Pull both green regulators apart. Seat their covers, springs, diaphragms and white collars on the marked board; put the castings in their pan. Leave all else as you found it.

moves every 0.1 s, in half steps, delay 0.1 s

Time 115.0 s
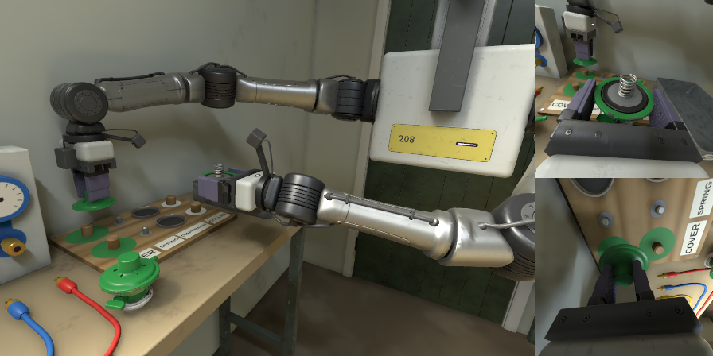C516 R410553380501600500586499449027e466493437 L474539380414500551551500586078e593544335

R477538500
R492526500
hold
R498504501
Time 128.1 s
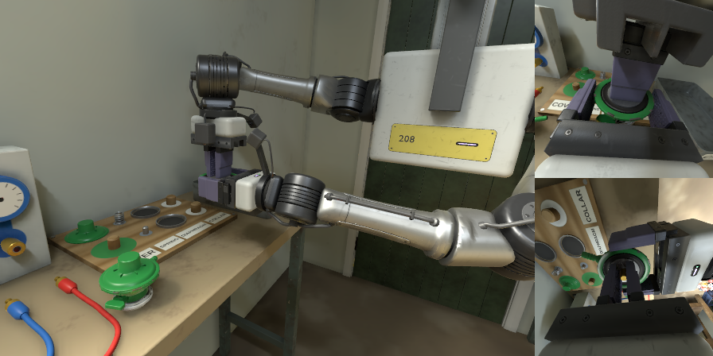C516 R476536379500600500586500449010e467481460 L475539380414500551551500586078e593543335

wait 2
R500496500
R500490500
R500478500
R499464498
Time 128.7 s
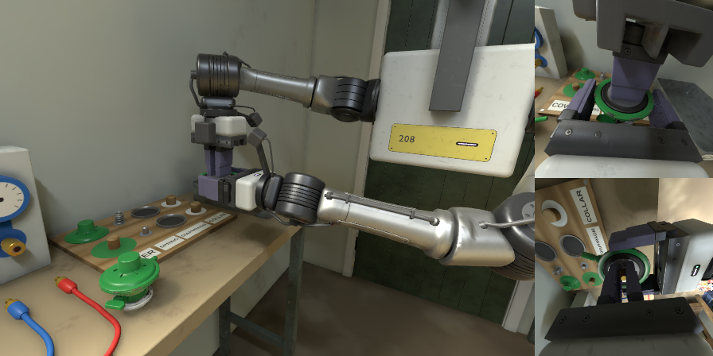C516 R477535379500600500586500449010e467481460 L475538380414499551551500586078e593543335

R498448499
R491438505
R470456519
R446470531
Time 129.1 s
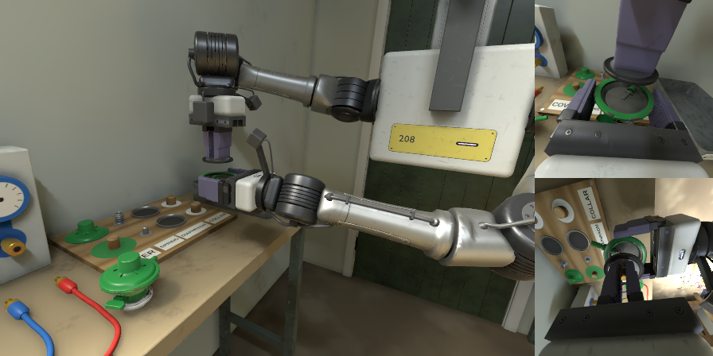C516 R474524380500600500586500449010e468479462 L475539380414500551551500586078e593544335

R427498543e505510542 L498498501498500501500
R414524550 L498498501493500504500
R413550553 L500498500475500515500
R418566549 L500500500454500529500
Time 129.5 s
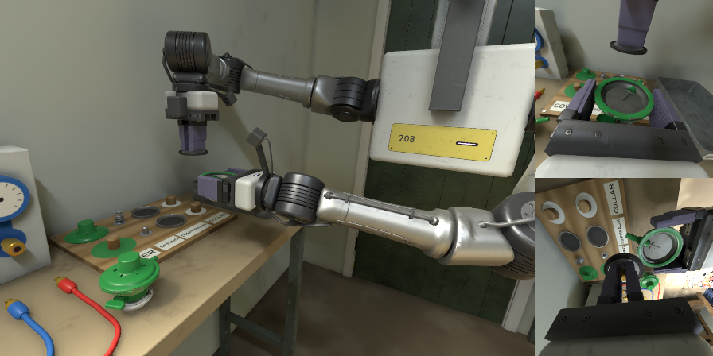C516 R458528390501600500586499449010e469483471 L474539380414500551551509586078e593544336

R421572546 L501500502431500542500
R421574546 L500500500414500550500e502518516
R419574547 L500498500407500554500
R421574546 L500500500404500557500
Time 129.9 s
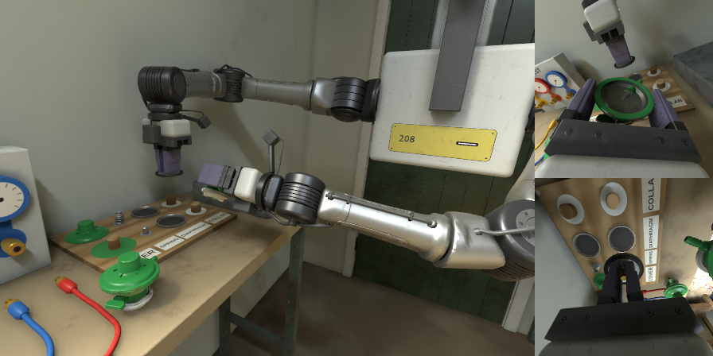C516 R441543399501600500586499449010e470489476 L474539380414500551537568563078e594548339

R423574546 L500500500404500557500e500514516
R429572542 L500500500404500557500
R442566532 L500498500404500557500
R462556521 L498500501404500557500
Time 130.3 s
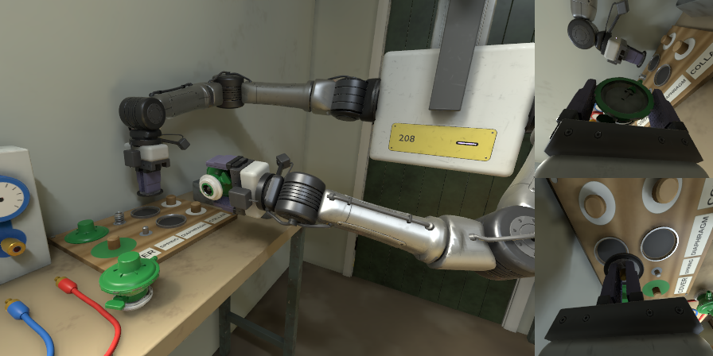C516 R427558408501600500586499449010e469493475 L474539380414500551501600502078e594551342

R482540509 L500498500404500557500e499504504
R495524504e497498490 L500500500403500555500
R498510499 L499498498403500555500
L498498501404500557500
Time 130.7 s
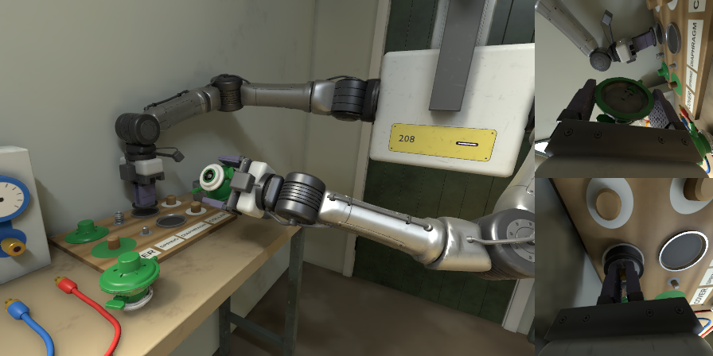C516 R425564409500600500586500449010e469493474 L475539380414501551465571439078e594552343

R500500500 L498498501409500556500
L501500502414500550500
L499500498434500539500
L499500498457500526500
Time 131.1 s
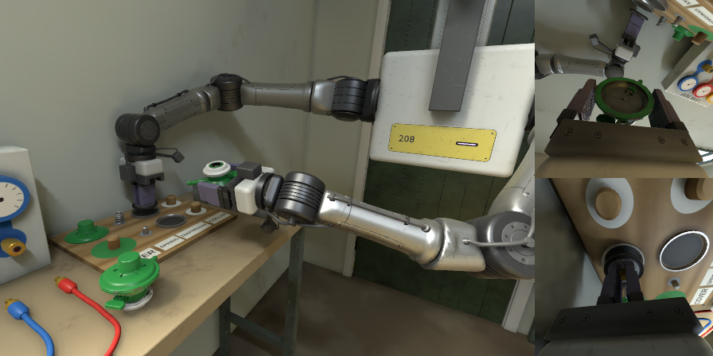C516 R425564410500600500586500449010e469493474 L474539380414500551449511414078e594553345

L499500498478500512500
hold
L500500500498500501500
hold
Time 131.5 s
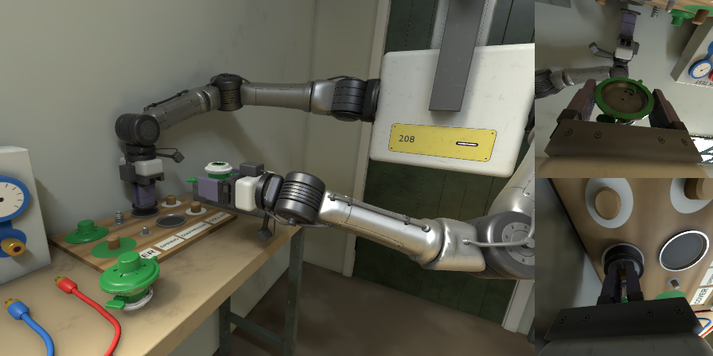C516 R425564409500600500586500449010e469493474 L474539380414500551449500414078e594553345

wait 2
R500504500
R500512500
R500520500
R500524500
